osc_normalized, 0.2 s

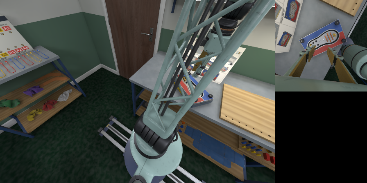R -23 -505 190, 2 -1 -100, -25 97 -1, 60. Base. Camera 22 147 595, 36 -52 -77, -83 -56 0

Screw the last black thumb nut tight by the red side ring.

[-0.041, 0.013, 0.017, 0.000, 0.000, 0.000, 0.32, 0.000, 0.000, 0.000]
